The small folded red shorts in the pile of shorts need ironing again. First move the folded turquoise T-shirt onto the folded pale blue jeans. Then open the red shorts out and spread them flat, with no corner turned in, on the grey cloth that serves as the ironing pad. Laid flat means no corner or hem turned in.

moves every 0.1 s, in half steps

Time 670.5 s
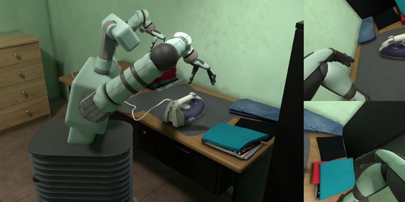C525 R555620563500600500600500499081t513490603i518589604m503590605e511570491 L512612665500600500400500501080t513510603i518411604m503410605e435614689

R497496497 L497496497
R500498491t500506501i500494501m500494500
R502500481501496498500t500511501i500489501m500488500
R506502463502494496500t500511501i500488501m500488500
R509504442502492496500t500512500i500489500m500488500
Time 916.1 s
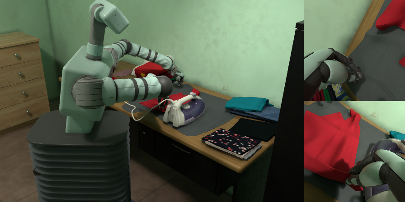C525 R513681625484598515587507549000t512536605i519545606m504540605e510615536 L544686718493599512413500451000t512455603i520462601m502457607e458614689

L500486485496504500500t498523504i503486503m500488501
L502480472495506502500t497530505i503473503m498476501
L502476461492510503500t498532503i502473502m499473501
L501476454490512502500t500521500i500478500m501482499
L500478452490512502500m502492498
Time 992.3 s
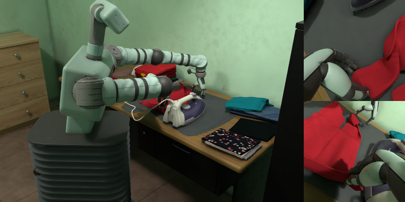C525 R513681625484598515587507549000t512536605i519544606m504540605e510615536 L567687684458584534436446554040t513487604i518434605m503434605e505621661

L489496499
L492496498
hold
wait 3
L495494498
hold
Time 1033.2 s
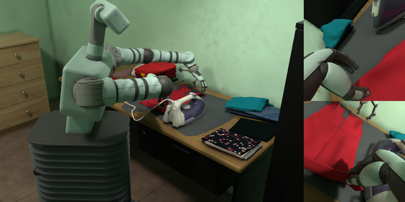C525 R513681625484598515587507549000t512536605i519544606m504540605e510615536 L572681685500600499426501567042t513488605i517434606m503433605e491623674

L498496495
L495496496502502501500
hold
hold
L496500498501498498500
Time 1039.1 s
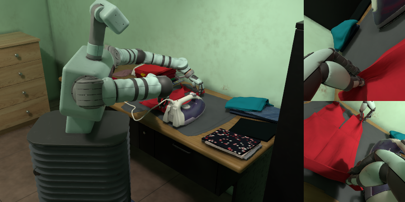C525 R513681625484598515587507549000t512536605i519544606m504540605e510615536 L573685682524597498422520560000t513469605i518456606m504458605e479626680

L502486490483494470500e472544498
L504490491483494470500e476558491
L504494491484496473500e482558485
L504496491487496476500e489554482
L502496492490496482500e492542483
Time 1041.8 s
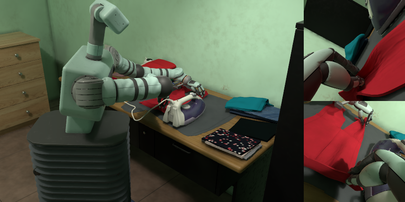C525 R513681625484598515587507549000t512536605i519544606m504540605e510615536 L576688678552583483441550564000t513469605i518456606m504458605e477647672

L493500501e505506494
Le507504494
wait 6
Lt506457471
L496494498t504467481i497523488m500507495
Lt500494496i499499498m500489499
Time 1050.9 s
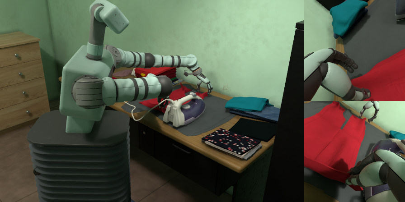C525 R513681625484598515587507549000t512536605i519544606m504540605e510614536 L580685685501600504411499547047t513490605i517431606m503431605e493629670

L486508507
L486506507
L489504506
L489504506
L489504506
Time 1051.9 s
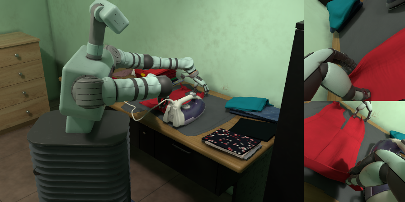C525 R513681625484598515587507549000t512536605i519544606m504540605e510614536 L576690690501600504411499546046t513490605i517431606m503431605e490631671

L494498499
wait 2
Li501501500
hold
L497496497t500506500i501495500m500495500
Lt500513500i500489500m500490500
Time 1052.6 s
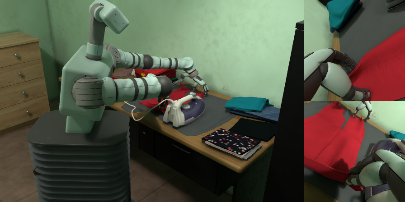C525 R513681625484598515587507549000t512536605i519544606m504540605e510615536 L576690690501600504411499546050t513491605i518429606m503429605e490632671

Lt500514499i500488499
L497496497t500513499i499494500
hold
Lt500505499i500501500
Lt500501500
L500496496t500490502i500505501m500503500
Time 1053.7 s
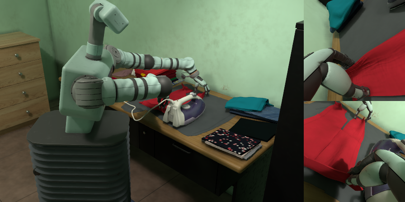C525 R513681625484598515587507549000t512536605i519544606m504540605e510615536 L577690689501600504411499546044t513487605i517432606m503429605e493631669

L501498494t500496499i500504499m500507500
L501496494t500497499i500503499
Lm500505500
L497490497i500502500m500504500
L497480497
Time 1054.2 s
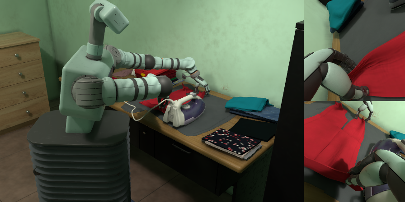C525 R513681625484598515587507549000t512536605i519544606m504540605e510615536 L578690689501600504411499546037t513485604i517436605m503436605e493631669

L495470498
L494464499501498498500m500502500
L490462502499496493500t500502500i501498500m500497500
L485458509498496486500t500508500i501492500m500491500
L480458515495494478500t500513500i500487500m500485500
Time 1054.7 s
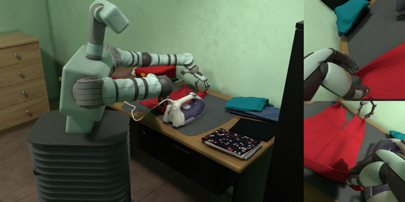C525 R513681625484598515587507549000t512536605i519544606m504540605e510614536 L577681690507600504411504545039t513486604i518435605m503435605e486629675

L476456518493492473500t500514500i500487500m500486500e441494537
L475460515494492475500
L482470511495494482500
L489482506497498488500
L495490502
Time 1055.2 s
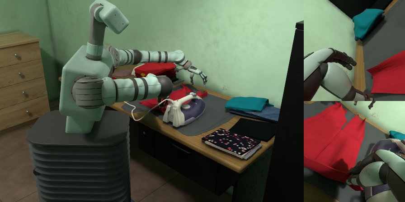C525 R513681625484598515587507549000t512536605i519544606m504540605e510615536 L573673694525597500411523539066t513500604i518422605m503421605e473627683

hold
Ri495467479
hold
hold
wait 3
L502498495501500503500t500493500i500506500m500505500
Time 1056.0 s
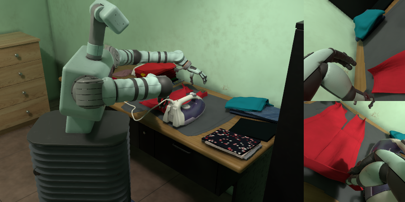C525 R513681625484598515587507549000t512536605i519544606m504540605e510615536 L573673694526597500411524539066t513500604i518422605m503421605e473627683

L507500490504504506500t500487500i500512500m500511500
L516506485507508510500t500487500i500512500m500512500
L523510480507508514500t500488500i500512500m500512500
L526510477508510517500t500489500i500511500m500512500
L525508479510510518500t500496500i500503500m500502500
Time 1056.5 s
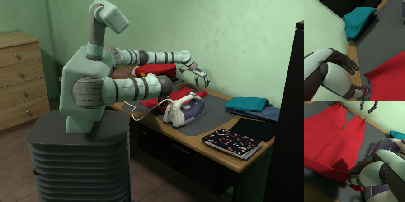C525 R513681625484598515587507549000t512536605i519544606m504540605e510615536 L578677690514599504412510547031t513483604i518440605m503438606e483628678

L524508480509510515500t501482496i499512497m500506498
L522510481508508512500t500499500i500502500m500503500
L514510484507506510500t499500500i500500501m500502500
L504512491t500490498i500507499m500505499
L500512496t500501501i500499500m500501500
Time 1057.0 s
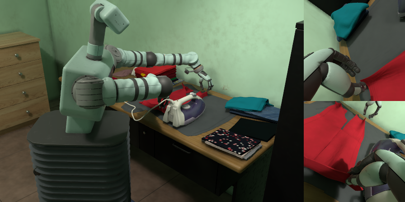C525 R513681625484598515587507549000t512536605i519544606m504540605e510614536 L583681687505600508415500552017t513474603i517446605m503443605e495627669

L498512495t501493498i500506498m500503499
L498512495t500507502i500495501m500499501
L497514497
L497514497
L497512497
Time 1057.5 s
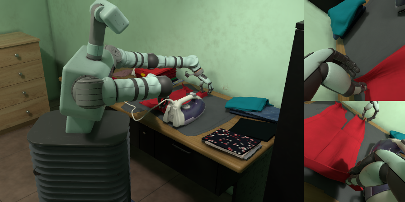C525 R513681625484598515587507549000t512536605i519544606m504540605e510615536 L584686687505600508415500552023t513479605i517443605m503443605e498629666

L497506497
L497502497
L495498496
hold
hold
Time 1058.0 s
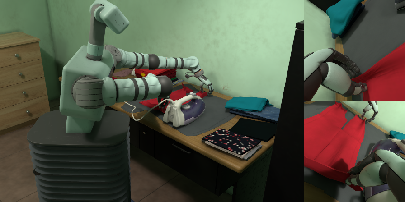C525 R513681625484598515587507549000t512536605i519544606m504540605e510615536 L584688687506599508415500552024t513479605i517442605m503443605e499629664

hold
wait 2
L494492495
hold
L494494495
hold
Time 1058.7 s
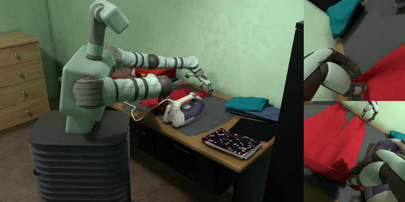C525 R513681625484598515587507549000t512536605i519544606m504540605e510615536 L584687687506599508415500552024t513479605i517442605m503443605e498629665

hold
Lt500495500i500503500m500503500
Lt500493500i500505500m500505500
Lt500493500m500505500
Lt500494500i500505500m500505500
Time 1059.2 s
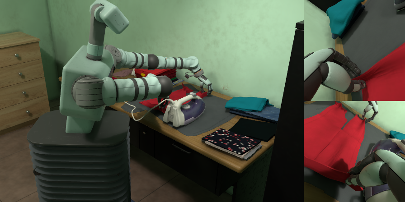C525 R513681625484598515587507549000t512536605i519544606m504540605e510615536 L583687687506599508415500552013t513473605i517447605m503447605e498629665

Lt500494500i500505500m500505500
Lt500494500i500505500m500505500
Lt500494500i500506500m500506500
Lt500494500i500506500m500506500
Lt499493499i500506499m500506499
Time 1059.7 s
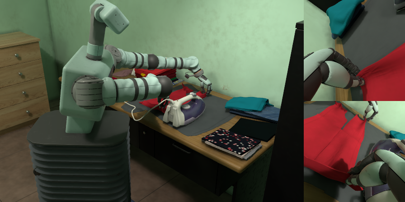C525 R513681625484598515587507549000t512536605i519544606m504540605e510615536 L584687687506599508415500552002t513468606i518452606m503453607e498629665

Lt499491499i500508499m500507499
Lt499496499i500509498m500508499
Li500504499m500508498
Lt502475491i499515494m501509495
Lt505458479i497524488m502514491
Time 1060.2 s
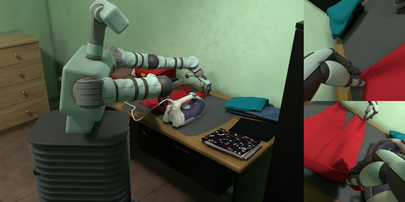C525 R513681625484598515587507549000t512536605i519544606m504540605e510615536 L584687687505599508415500552000t513469607i519456606m503456607e498629665

Lt508447467i496531481m502518488
hold
hold
Li496532480
Lt508451467
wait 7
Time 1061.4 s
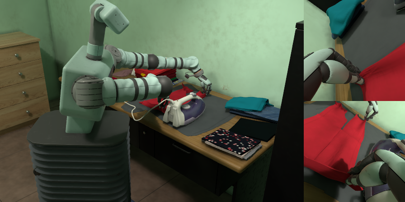C525 R513681625484598515587507549000t512536605i519544606m504540605e510615536 L583687687506599508415500552000t513466606i518455606m504455608e498629665

L495494496498500495500
Ri495467479 L496492494497502488500
L494490493494502480500
L494488493490502473500
L497486492490502469500
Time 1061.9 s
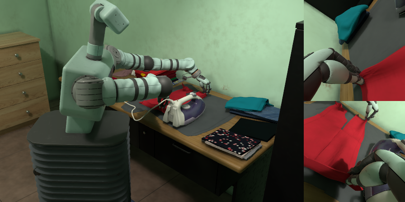C525 R513681625484598515587507549000t512536605i519544606m504540605e510615536 L584686685522597502417518553000t513466606i518455606m504455607e491633670

L500488491488502468500
L501492489488502468500
L501496489488502468500
L501498489488500468500
L501498489487500470500
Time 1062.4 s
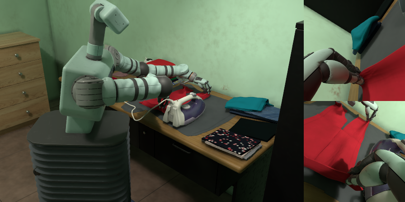C525 R513681625484598515587507549000t512536605i519544606m504540605e510615536 L586685683550586491427547550000t513466606i518455606m504455607e484643670

L500498491491500476500
L499498493494500484500
L501496494497500492500
hold
hold
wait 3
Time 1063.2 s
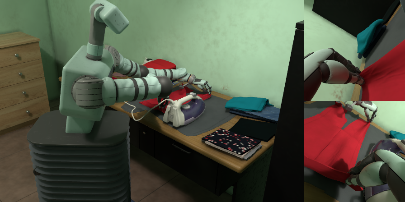C525 R513681625484598515587507549000t512536605i519544606m504540605e510615536 L587685682558581488432556548000t513466606i518455606m504455607e484647667

L498496499
hold
hold
hold
L500496496501502503500
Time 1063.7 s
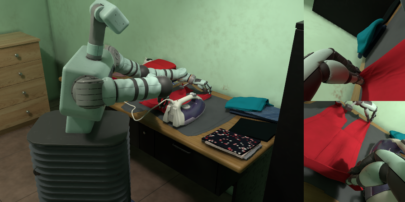C525 R513681625484598515587507549000t512536605i519544606m504540605e510615536 L587686682557581488432555548000t513466606i518455606m504455607e485646667

L502498496503504508500
L502502496507506514500
L502504495509506519500
L502500496512504523500
L499498497513504524500
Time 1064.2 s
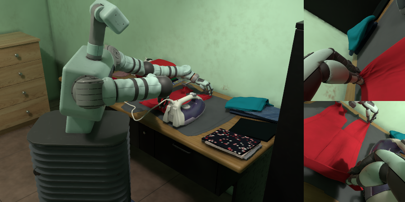C525 R513681625484598515587507549000t512536605i519544606m504540605e510615536 L588688682543590492427540555000t513466606i518455606m504455607e492641666

L496500498515502525500
L495500498515500525500
L495502498515500525500
L496504498516502523500
L495506498513502519500
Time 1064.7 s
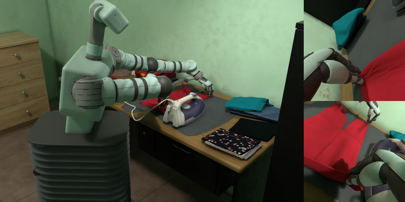C525 R512681625484598515587507549000t512536605i519544606m504540605e510615536 L588688683523597504422516560000t513466606i518455606m504455607e498634664

L495504498508500512500
L494504499504500506500
L492504498503500503500
hold
hold
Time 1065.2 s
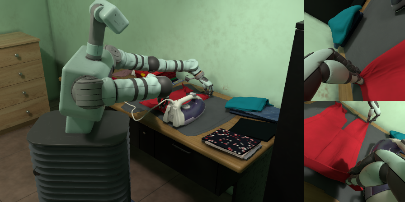C525 R513681625484598515587507549000t512536605i519544606m504540605e510615536 L587688683519598507421511560000t513466606i518455606m504455607e499632663

hold
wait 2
L494504499497500497500t507453471i496530482m501518489
L494504499494500493500t503471486i498514493m500504495
L491502500492500490500t500500499i500486501m500480500
L491502500489500486500t499532499i501470499m500470498
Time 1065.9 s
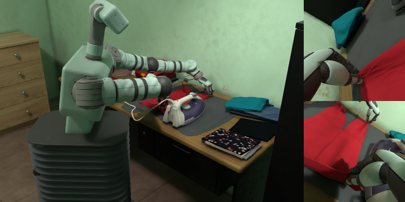C525 R513681625484598515587507549000t512536605i519544606m504540605e510615536 L587689683524597503422518560005t513464605i515448607m503446607e498633663

L492498498488500483500t501535498i504472498m501472498
L493494497488500483500t500536498i502476497m500481498
L492496498492500488500t501526496i500490498m500493499
L492500498496500494500t501521496i500497500
L490502502t501518496
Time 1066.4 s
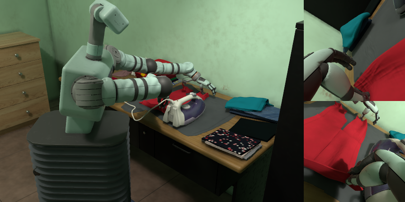C525 R513681625484598515587507549000t512536605i519544606m504540605e510615536 L587688683534594495424530558063t512497603i518421605m503422605e496636664

L490504502t501516497
L490504502i500501500
L489504504
L489502506t501511498
L487502505t501510498
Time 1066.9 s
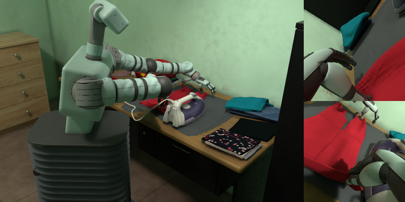C525 R512681625484598515587507549000t512536605i519544606m504540605e510615536 L586688685534594495424530558067t513502603i518422605m503422605e496636664

L488502503t501507498
L489502504
L489500504t501508498
L489500504t500509498
L489498504t499509498
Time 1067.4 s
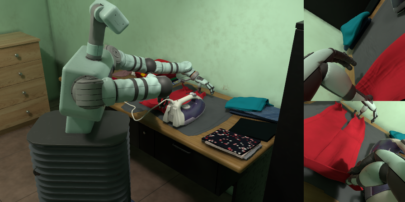C525 R513681625484598515587507549000t512536605i519544606m504540605e510615536 L585688686534594495424530558068t515503602i518422605m503422605e495636665

L488498503
L488498503t498508498
L488498501
Ri495467479 L490496502t498505499
L489496504t498505499
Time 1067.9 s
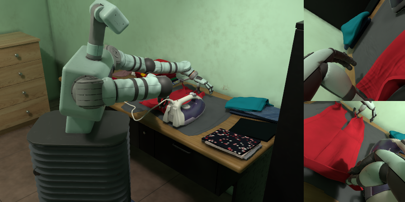C525 R513681625484598515587507549000t512536605i519544606m504540605e510615536 L583687688534594495424530558072t513508601i518422605m503422605e493636667

L490496502t498504499
L490492502t498503499
L491484500t498503499
L492476498
L493470497t500494503e486490516
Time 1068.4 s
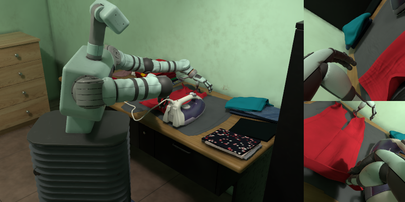C525 R513681625484598515587507549000t512536605i519544606m504540605e510614536 L582685689534594495424530558075t511510600i518422605m503422605e491636669

L493464497498498499500t501490504
L484462501499492502500t502490504
L473462507499484506500
L464462512498478508500t501497501
L460464515496476509500
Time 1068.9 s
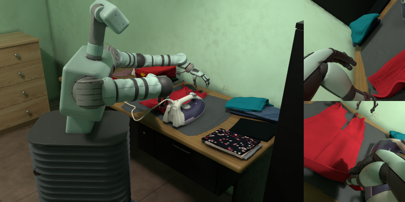C525 R513681625484598515587507549000t512536605i519544606m504540605e510614536 L576676692530596499416527546064t513499605i518422605m503422605e479632679

L466470511497480507500
L475476506498486505500
L487486500498494504500
hold
hold
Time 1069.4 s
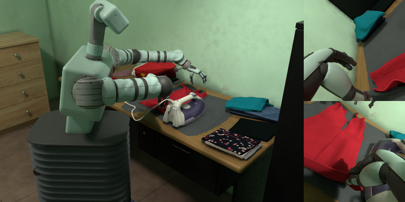C525 R513681625484598515587507549000t512536605i519544606m504540605e510615536 L572672693526597499411524539064t513499605i518422605m503422605e472627683

hold
L501496494499494502500
L505496489498488504500
L512498483495480506500
L519500478493474510500
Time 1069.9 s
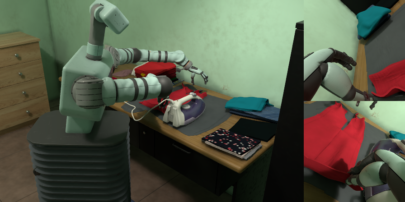C525 R513681625484598515587507549000t512536605i519544606m504540605e510615536 L574673691522598499406521527064t513499605i518422605m503422605e472625683

L521500474492470512500
L521500474493468510500
L520500476493468510500
L520498476491470511500
L521498474491470509500
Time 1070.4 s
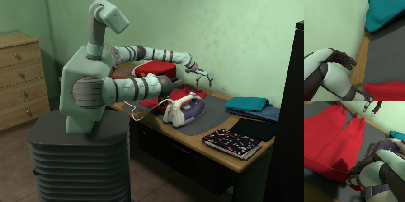C525 R513681625484598515587507549000t512536605i519544606m504540605e510615536 L580674685512599497401512498064t513499605i518422605m503422605e479621681

L521500474493468510500
L520500476492468512500
L520502476492470512500
L520506476494474508500
L519512478496478505500
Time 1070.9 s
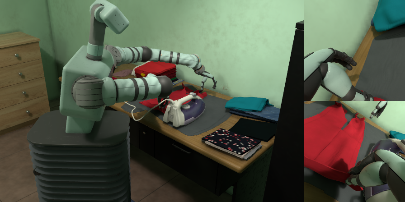C525 R513681625484598515587507549000t512536605i519544606m504540605e510615536 L586676678504600492404501470064t513499605i518422605m503422605e488621676

L515526481497488503500
L513536482499496502500
L508534486
L504528491
L501522494
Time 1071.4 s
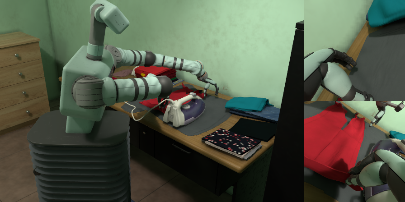C525 R513681625484598515587507549000t512536605i519544606m504540605e510615536 L590686675502600491406499467064t513499605i518422605m503422605e493626671

L498518495
L496516498
L496514498
L497508497
L500502496
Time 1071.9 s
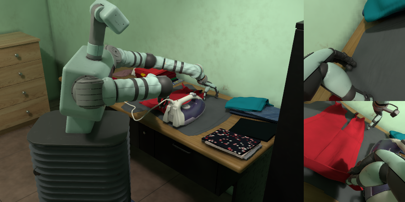C525 R513681625484598515587507549000t512536605i519544606m504540605e510615536 L590690675503600491406500467064t513499605i518422605m503422605e494629669

L502498495
L506496492
L509496489
L512494488
L512494488
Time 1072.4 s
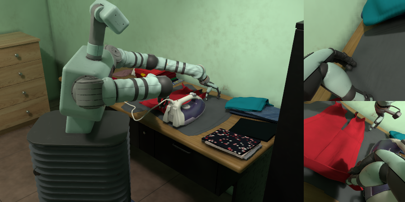C525 R513681625484598515587507549000t512536605i519544606m504540605e510615536 L593690673503600491406500467064t513499605i518422605m503422605e497630667

L509490489
L506478492
L502466495
L496460498e501478507
L489456504503498499500
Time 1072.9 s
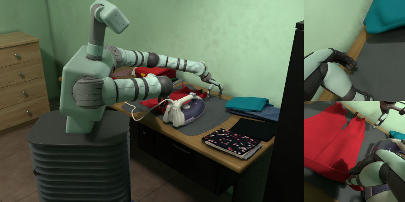C525 R513681625484598515587507549000t512536605i519544606m504540605e510615536 L594684672503600492406500467064t513499605i518422605m503422605e498627667

L479454512505498498500
L468456521508500497500
L463456527511500496500
L463460529510500498500
L470468522508500497500
